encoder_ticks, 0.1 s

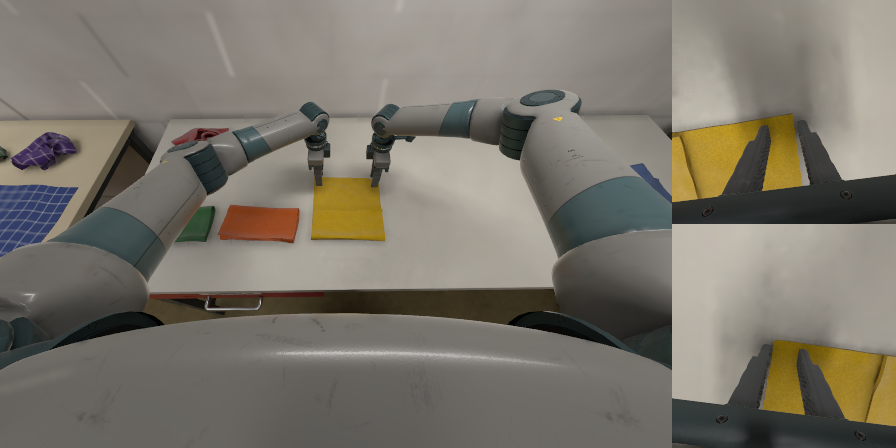R joints 77 21 -110 70 86 -63 -37, 685 -145 839, 0 0 -100, -100 1 0, 35. L joints 62 12 -79 62 63 -82 -42, 693 63 839, 0 0 -100, 100 -1 0, 37. Torso joints 842. Base. Head 0 62. Camera 122 -1 1548, 47 0 -89, 0 -100 0
2928,2281,793,2842,3030,1335,1625,35,2755,2181,1154,2751,2769,1119,1576,37,842,0,0,2048,2048,2753

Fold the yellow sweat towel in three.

2924,2278,794,2835,3028,1337,1623,35,2752,2181,1153,2748,2767,1123,1574,37,842,0,0,2048,2048,2753
